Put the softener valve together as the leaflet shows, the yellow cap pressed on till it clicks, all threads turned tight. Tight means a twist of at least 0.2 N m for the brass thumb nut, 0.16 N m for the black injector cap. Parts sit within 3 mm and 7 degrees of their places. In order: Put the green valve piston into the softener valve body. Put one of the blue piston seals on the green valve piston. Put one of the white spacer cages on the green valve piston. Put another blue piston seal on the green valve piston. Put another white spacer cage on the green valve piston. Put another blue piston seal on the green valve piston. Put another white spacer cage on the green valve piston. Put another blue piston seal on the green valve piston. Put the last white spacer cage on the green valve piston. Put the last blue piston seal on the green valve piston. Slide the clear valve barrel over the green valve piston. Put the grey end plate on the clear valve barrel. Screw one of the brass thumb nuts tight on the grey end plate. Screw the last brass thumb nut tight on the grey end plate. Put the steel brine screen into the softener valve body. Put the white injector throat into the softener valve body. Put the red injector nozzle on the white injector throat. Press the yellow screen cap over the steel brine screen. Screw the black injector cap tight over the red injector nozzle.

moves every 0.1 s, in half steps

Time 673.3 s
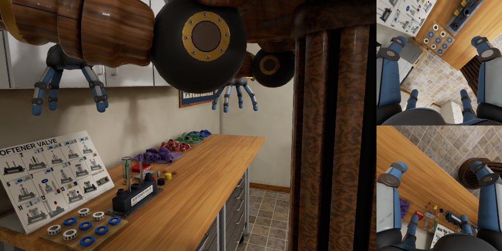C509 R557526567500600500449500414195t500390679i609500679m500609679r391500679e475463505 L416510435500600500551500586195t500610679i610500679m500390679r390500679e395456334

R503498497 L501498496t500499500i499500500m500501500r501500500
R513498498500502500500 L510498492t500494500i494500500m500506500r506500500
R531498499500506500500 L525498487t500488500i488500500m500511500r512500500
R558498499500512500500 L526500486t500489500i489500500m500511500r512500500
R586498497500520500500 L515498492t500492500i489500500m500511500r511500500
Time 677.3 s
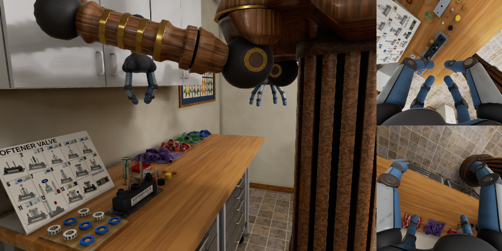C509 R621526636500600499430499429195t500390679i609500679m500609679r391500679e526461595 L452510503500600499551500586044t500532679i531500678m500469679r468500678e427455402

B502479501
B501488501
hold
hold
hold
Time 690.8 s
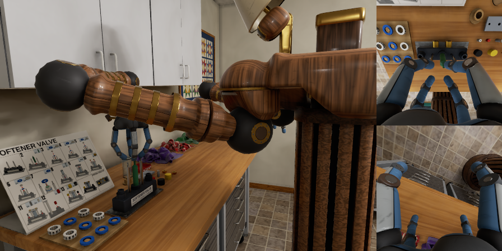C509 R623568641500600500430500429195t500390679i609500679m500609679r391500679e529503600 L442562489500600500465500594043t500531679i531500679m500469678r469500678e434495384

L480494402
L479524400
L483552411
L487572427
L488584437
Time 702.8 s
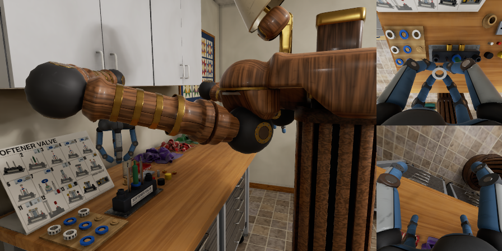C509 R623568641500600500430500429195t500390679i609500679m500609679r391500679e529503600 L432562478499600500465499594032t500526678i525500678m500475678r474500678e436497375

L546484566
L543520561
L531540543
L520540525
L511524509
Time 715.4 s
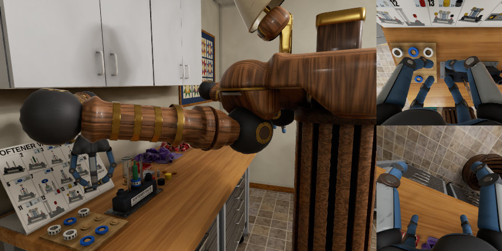C509 R623568641500600500430500429195t500390679i609500679m500609679r391500679e529503600 L410583469501600500465500594047t500534678i534500679m500467678r466500679e436512368

L456576463
L466560470
L480536483
L494514493
L502500499
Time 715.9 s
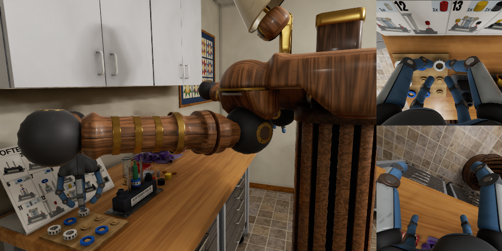C509 R623568640500600500430500429195t500390679i609500679m500609679r391500679e529503600 L402597463501600500465500594047t500534678i534500679m500467678r466500679e436519364

hold
hold
hold
L499518498
L501536498t500498500i497500500m500502500r503500500e497530503
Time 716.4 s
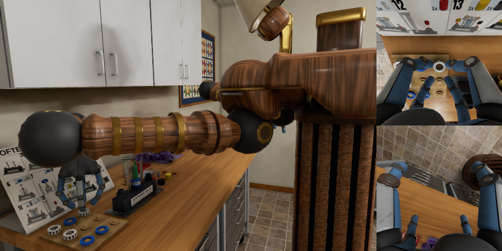C509 R623568641500600500430500429195t500390679i609500679m500609679r391500679e529503600 L402599463500600500465500594047t500534678i534500679m500467678r466500679e436520365

L502544499t500493500i492500500m500508500r508500500
L502540499t500497500i498500499m500501500r502500499
L502522499t500497499i494500498m500506498r506500498
Lt500499500i498500500m500502500r502500500
Lt500497501i497500501m500503501r503500501
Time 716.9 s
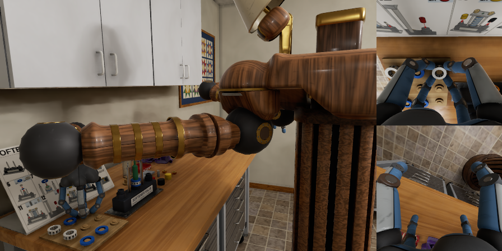C509 R623568641500600500430500429195t500390679i609500679m500609679r391500679e529503600 L402606463500600500465500594037t500529678i528500679m500472678r472500679e436525365

L501498498t500497501i502500501m500498501r498500501
Lt500500499i499500500m500501500r501500500
Lt500497497i492500496m500508496r508500496
L502496499t500493496i486500493m500515493r514500493
L504478501t500490496i484500492m500517492r516500492
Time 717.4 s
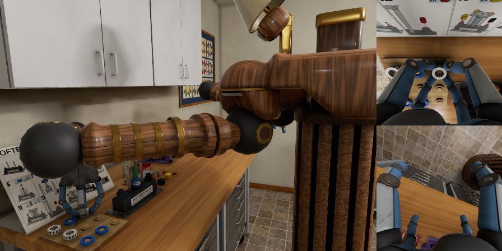C509 R623568641500600500430500429195t500390679i609500679m500609679r391500679e529503600 L402606463500600500465500594033t500527678i526501678m500474678r474500678e436525365

L508456506m500515493
L517434522i485499493
L528422540
L540424553
L550430556m501515493
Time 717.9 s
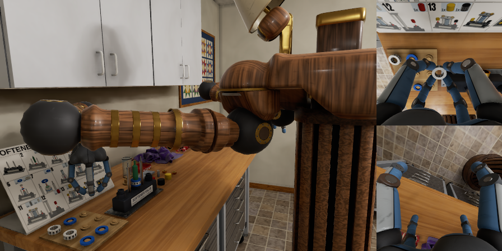C509 R623568641500600500430500429195t500390679i609500679m500609679r391500679e529503600 L407589471500600500465500594033t500526678i526500678m499474678r474500678e434515370

L556432557
L559432554
L562432549
L565432544
L567432539e494470543
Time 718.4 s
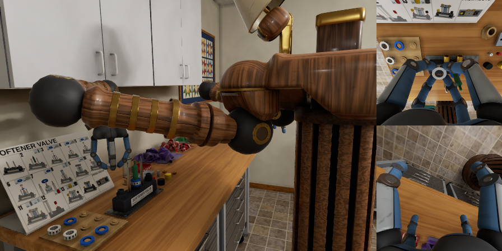C509 R623568641500600500430500429195t500390679i609500679m500609679r391500679e529503600 L425569487499600500465500594033t500526678i526500678m500474678r474500678e432503381

L571438536e495470541
L569456530e497472540
L567480522r514499493e497484532
L553508516
L536526508
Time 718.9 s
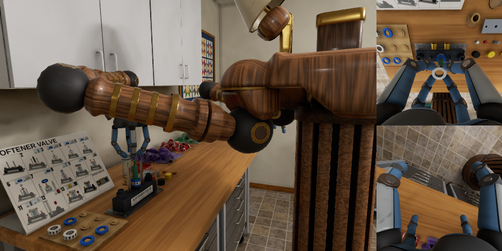C509 R623568641500600500430500429195t500390679i609500679m500609679r391500679e529503600 L441562494499600500465500594033t500526678i526500678m500474678r474500678e432497390

L517520501
hold
L501500496
hold
hold
hold
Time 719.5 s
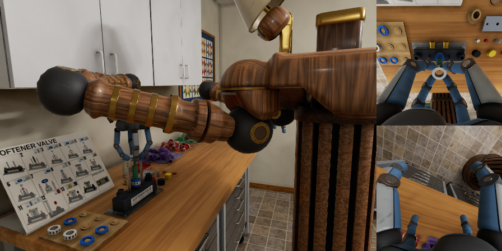C509 R623568641500600500430500429195t500390679i609500679m500609679r391500679e529503600 L443565494500600500465500594033t500526678i526500678m500474678r474500678e431499390

L499516498
L499536498
L501552498
L501560498
L501564498
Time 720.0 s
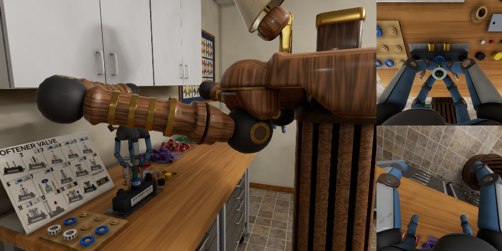C509 R623568641500600500430500429195t500390679i609500679m500609679r391500679e529503600 L443576495500600500465500594033t500526678i526500678m500474678r474500678e430504391

L501560496
L503546497
L501528498
L501514498
Lt500491495i486498493m500515492r514498494
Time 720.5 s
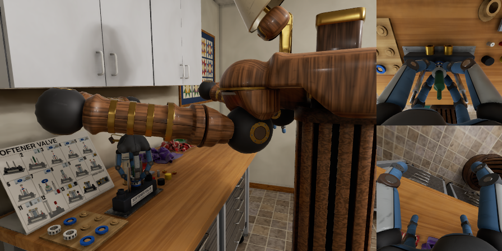C509 R623568641500600500430500429195t500390679i609500679m500609679r391500679e529503600 L443587494500600500465500594032t500526678i526500678m500474678r474500678e429510391

hold
hold
L501500498500498500500t500496498i493499497m500508497r507499497
Lt500500501i500501500m500501500r500501500
Lt500501500i501500500m500499500r499500500
L501500496t500502500i501500500m500499500r498500500
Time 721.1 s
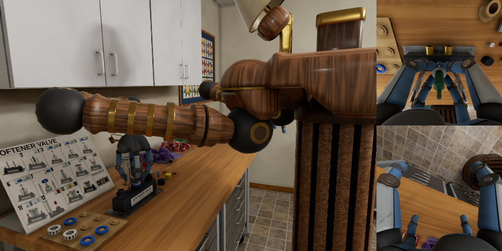C509 R623568641500600500430500429195t500390679i609500679m500609679r391500679e529503600 L443587494500600500465500594036t500528678i528500678m500472678r473500678e429509391

Li502500500m500498500r498500500
L501496498t500503500i503500500m500497500r497500500
L501476498t500505500i505500500m500494500r494500500
L501454498i505500500
L501426498t500503500
L501406496t500502501
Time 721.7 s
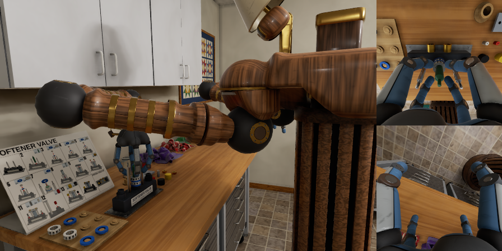C509 R623568641500600500430500429195t500390679i609500679m500609679r391500679e529503600 L443577494500600500465500594047t500533678i534500678m500466678r466500678e430504391

L499404490e511460495
L495416476e512468484
L487444450e515482458
L480476425
L478510409
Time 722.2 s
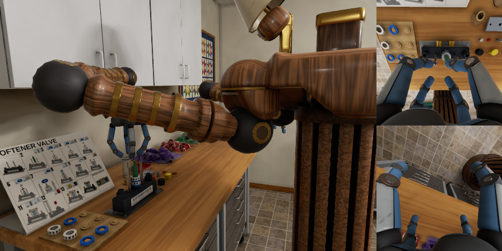C509 R623568641500600500430500429195t500390679i609500679m500609679r391500679e529503600 L440559485500600500465500594049t500535679i534500678m500466678r466500678e435497380

L478532404
L478550411
L479560419
L482566422
L482568422
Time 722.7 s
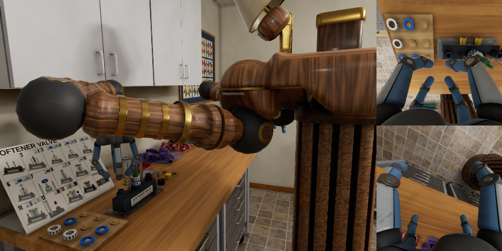C509 R623568641500600500430500429195t500390679i609500679m500609679r391500679e529503600 L435571463500600501465500594049t500535679i534500678m500466678r466500678e442507357

L482568422
L483568421
L482566422
L483562426e537546450
L487550441
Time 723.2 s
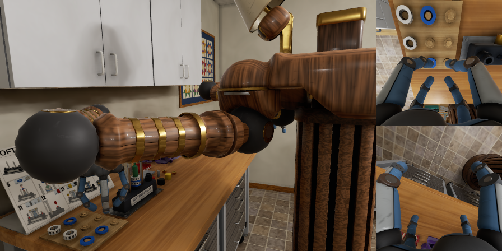C509 R623568640500600500430500429195t500390679i609500679m500609679r391500679e529503600 L429592441500600500465500594049t500535679i534500678m500466678r466500678e453519339

L492536459
L496516478
hold
hold
hold
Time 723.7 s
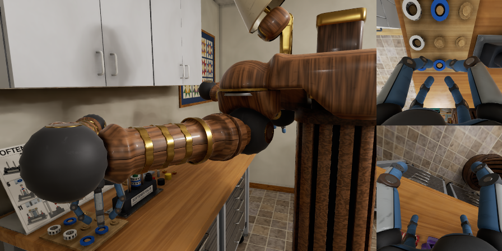C509 R623568641500600500430500429195t500390679i609500679m500609679r391500679e529504600 L427597435500600500465500594049t500535679i534500678m500466678r466500678e456522335

hold
hold
L502518499
L502538499t500497500i498500500m500502500r502500500
L502544499t500491500i493500500m500507500r507500500
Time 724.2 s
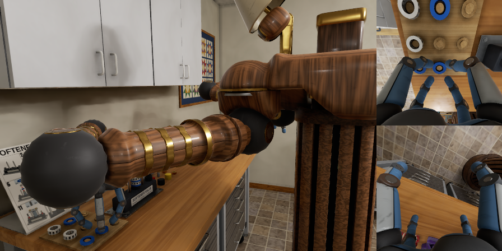C509 R623568641500600500430500429195t500390679i609500679m500609679r391500679e529504600 L427602435500600500465500594047t500533679i533500678m500467679r467500678e456525335

L502540499t500499500i499500500m500501500r501500500
L502522499t500495498i493500498m500507498r507500498
L504506499t500496500i497500500m500503500r503500500
Li497500501m500503501r503500501
L502498499500502500500t500500499i499500499m500502499r501500499
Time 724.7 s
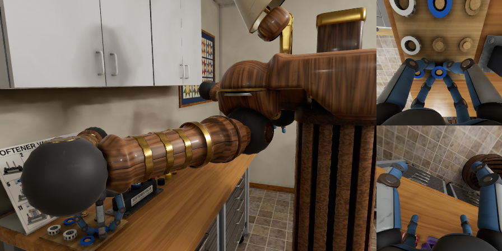C509 R623568640500600500430500429195t500390679i609500679m500609679r391500679e529504600 L427607435500600500465500594037t500528679i529500679m500471679r471500679e456528335

Lt500496496i492500495m500509495r508500495
Lt500492495i486500493m500515492r514500493
L502496499t500491495r514500493
L502478501t500491496i487499494r513500494
L504456507
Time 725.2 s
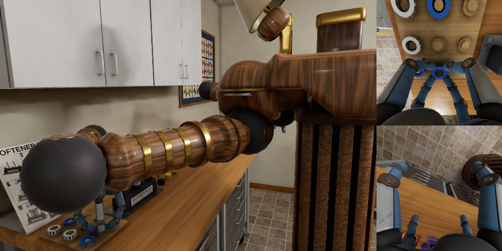C509 R623568640500600500430500429195t500390679i609500679m500609679r391500679e529504600 L427604436500600500465500594035t500527677i527501677m500473677r473500677e456526335

L506428513
L508410521
L512406534
L514410548e469456542
L518420561
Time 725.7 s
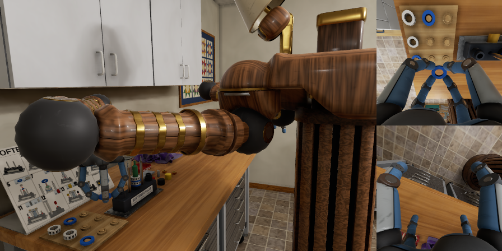C509 R623567640500600500430500429195t500390679i609500679m500609679r391500679e529503600 L430580445500600500465500594035t500527677i527501677m500473677r473500677e452514341

L521432573
L524444583
L525450586
L526454588
L526454590
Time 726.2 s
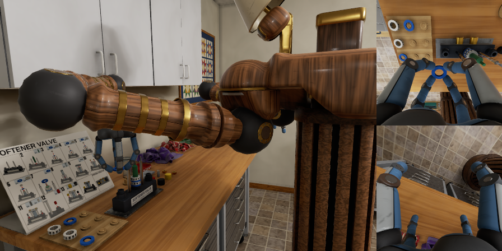C509 R623568641500600500430500429195t500390679i609500679m500609679r391500679e529503600 L436566468500600500465500594035t500527677i527501677m500473677r473500677e440502362

L526456590
L526462588
L524482583
L524506574
L516526556
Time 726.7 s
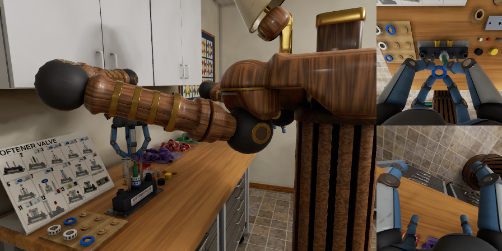C509 R623568641500600500430500429195t500390679i609500679m500609679r391500679e529503600 L443562491500600499465501594035t500527677i527501677m500473677r473500677e433495386

L509534533
L505522511
hold
hold
hold
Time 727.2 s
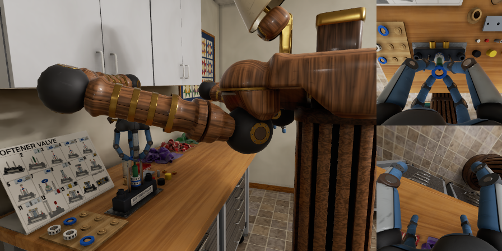C509 R623568641500600500430500429195t500390679i609500679m500609679r391500679e529503600 L443566494500600500465500594035t500527677i527501677m500473677r473500677e432497391

L501516498
L499534498
L499546498
L501552498e490536503
L503554497e490538503
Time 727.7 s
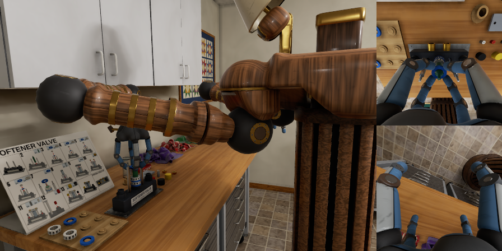C509 R623568641500600500430500429195t500390679i609500679m500609679r391500679e529503600 L443575495500600500465500594035t500527677i527501677m500473677r473500677e430503391

L503550495e493532504
L501538498
L501526498
L501512498
hold
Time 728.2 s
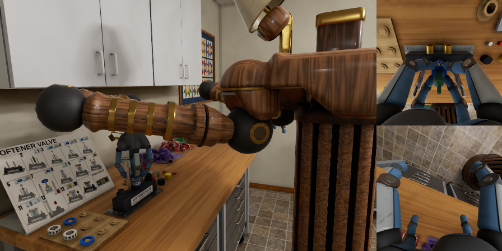C509 R623568641500600500430500429195t500390679i609500679m500609679r391500679e529503600 L443584494500600500465500594035t500527677i527501677m500473677r473500677e429508391

hold
Lt500494498i490499496m500510496r509500496
L499500496t500498499i497499499m500503499r503500499
Lt500501500i501500500m500499500r499500500
Lt500501500i501500500m500499500r499500500
L501500498t500502500i502500500m500498500r498500500
L501496498t500502500i502500500m500498500r498500500
L501478498t500505500i505500500m500495500r495500500
L501456498t500506500i506500500m500494500r495500500
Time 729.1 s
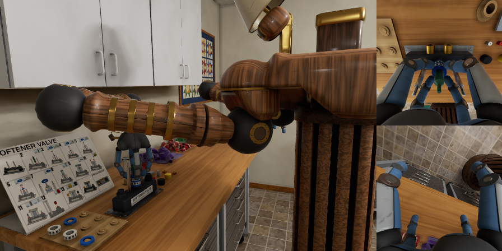C509 R623568641500600500430500429195t500390679i609500679m500609679r391500679e529503600 L443583494500600500465500594043t500531678i531501678m500469678r469500678e429507391

L501428496t500505501i505500501m500495501r495500501
L501410496t500502501m500498501r498500501
L494412485t500497499i496499499m500504499r504500499
L485428471t500498500i499499500m500501500r501500500
L472458446t500498499i497500499m500503499r503500499
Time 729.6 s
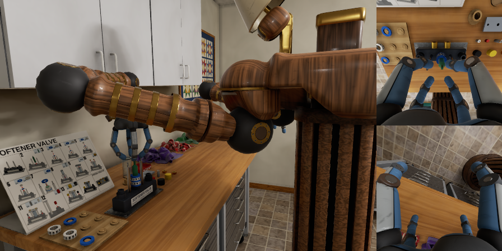C509 R623568641500600500430500429195t500390679i609500679m500609679r391500679e529503600 L442564493500600500465500594048t500534678i534500678m500466678r467500678e433496387

L459488424t500495498i492500497m500508497r507500497
L452512414t500500501i500500501m500501500r500500501
L452528414t500497500i496500499m500504499r504500499e518536424
L455540417t500503501i504500502m500495502r496500502e517542430
L458548420t500502501m500496502
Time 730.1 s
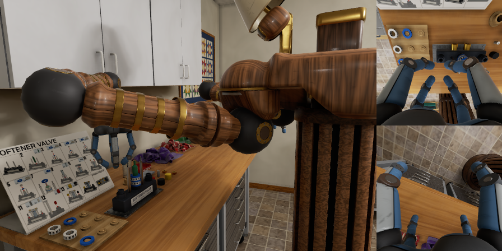C509 R623568641500600500430500429195t500390679i609500679m500609679r391500679e529503600 L430564472500600501465500594041t500531678i530500677m500470677r470500677e438502366

L459552424
L459554424i502500501r498500501
L459554424
L459554424
L460552426
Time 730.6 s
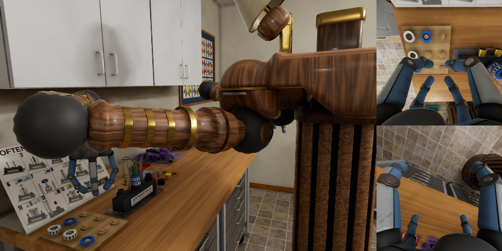C509 R623568641500600500430500429195t500390679i609500679m500609679r391500679e529503600 L417581450501600500465500594048t500534679i533500679m500466679r466500679e446513349

L462552426
L460552426
L461550430
L471540444
L480528460
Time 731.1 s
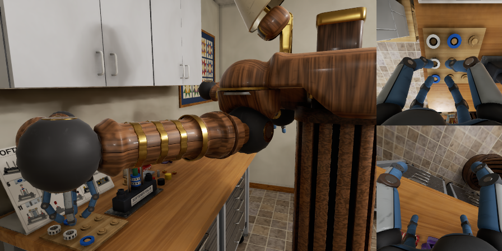C509 R623567640500600500430500429195t500390679i609500679m500609679r391500679e529503600 L407595431501600500465500594048t500534679i534500679m500466679r466500679e454521338

L492514479
hold
hold
hold
hold
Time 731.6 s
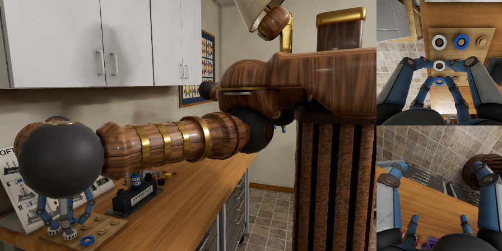C509 R623568641500600500430500429195t500390679i609500679m500609679r391500679e529503600 L405597429500600500465500594048t500534679i534500679m500466679r466500679e455522336

hold
L502496501
hold
hold
hold
L502518499
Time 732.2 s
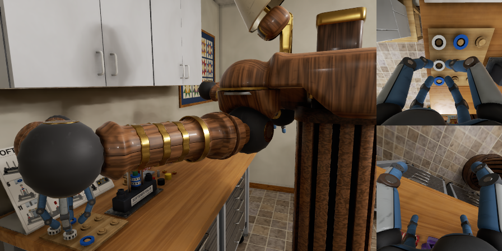C509 R623568640500600500430500429195t500390679i609500679m500609679r391500679e529503600 L405596429500600500465500594048t500534679i534500679m500466679r466500679e454522337

L502538499t500497500i497500500m500503500r503500500e493530506
L502544499t500491500i492500500m500508500r508500500
L501540498t500494500i495500500m500505500r507500500
L501522498t500494500i495500500m500505500r505500500
L504506499t500498499i498500499m500502499r501500499
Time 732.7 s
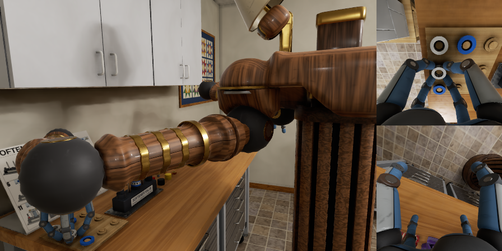C509 R623568640500600500430500429195t500390679i609500679m500609679r391500679e529503600 L405606429500600500465500594035t500526680i528500679m500472679r473500679e454528337

Lt500495497i492500496m500508496r507500496
Lt500491495i486500493m500514493r513500493
Lt500489495i484500492m501517492r516500493
Lr515500493
L502494499t500490495
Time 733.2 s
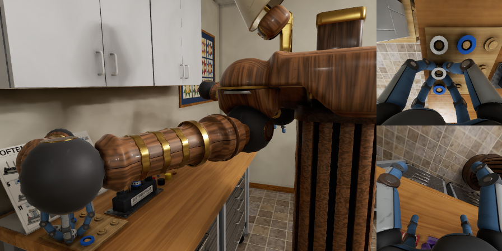C509 R623568640500600500430500429195t500390679i609500679m500609679r391500679e529503600 L405606429500600500465500594032t500525678i527500678m500473678r474500678e454528337

L504478505
L510462512
L522448533
L535442555
L541440569
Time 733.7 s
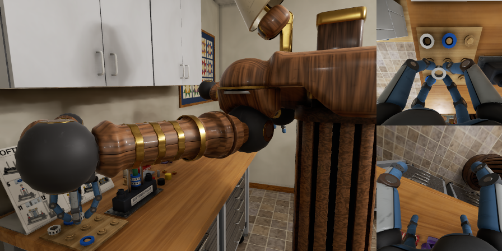C509 R623567640500600500430500429195t500390679i609500679m500609679r391500679e529503600 L410594438500600500465500594032t500525678i527500678m500473678r474500678e451522340

L542440573
L543440571500500500500
L543440571
L543440571
L543440569
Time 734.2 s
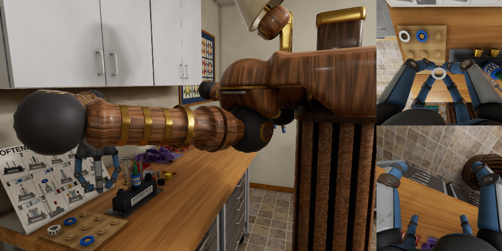C509 R623568641500600500430500429195t500390679i609500679m500609679r391500679e529503600 L422578458499600500465500594032t500525678i527500678m500473678r474500678e443511354

L541440569e470472563
L541442571
L543442571
L543440571
L543446571i485499492r513499493
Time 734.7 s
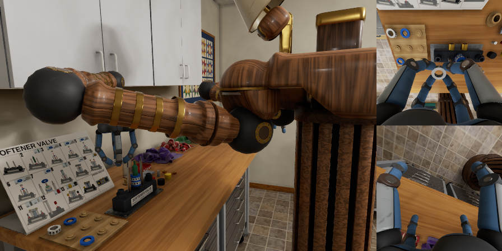C509 R623568641500600500430500429195t500390679i609500679m500609679r391500679e529503600 L433562477499600500465500594032t500525678i527500678m500473678r474500678e436500371

L543456571
L543486569
L539516562
L527534542
L515536525
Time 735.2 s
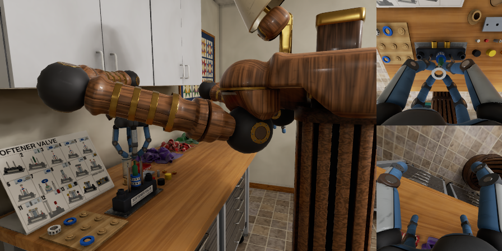C509 R623568641500600500430500429195t500390679i609500679m500609679r391500679e529503600 L443563494500600499465501594032t500525678i526500678m500473678r474500678e432497389

L509522508
hold
hold
hold
hold
hold
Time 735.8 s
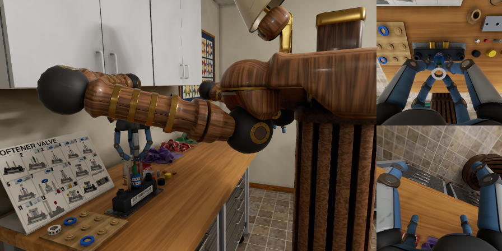C509 R623568641500600500430500429195t500390679i609500679m500609679r391500679e529503600 L443565495500600500465500594032t500525678i526500678m500473678r474500678e431498391

L499500496
L498500494
hold
hold
hold
L502516499i485498493m500517492r513500494
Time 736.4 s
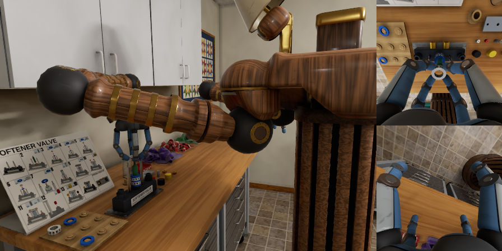C509 R623568641500600500430500429195t500390679i609500679m500609679r391500679e529503600 L443565494500600500465500594032t500525678i526500678m500473678r474500678e431498390

L504532499
L502542499
L501546498
L501548498
L501544496
